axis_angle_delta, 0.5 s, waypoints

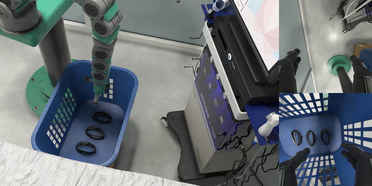R 435 -247 531, -9 0 -100, -8 100 1, 81, tips 0 -49 145, 12 48 147, -12 49 146. L 618 384 804, 0 0 -100, 7 -100 0, 126, tips 0 75 145, 12 -74 147, -12 -74 147. Camera 876 -955 1779, -18 54 -82, 92 39 5

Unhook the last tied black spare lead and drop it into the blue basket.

right position: 0.0 0.0 10.5; rotation: -0.02 -1.00 -0.02 3.1; gripper: 8.0; thumb: 0.0 -0.1 0.0; index: 0.0 0.1 0.0; middle: 0.0 0.0 0.0
left position: 0.0 0.0 0.0; rotation: 0.72 -0.65 -0.23 0.1
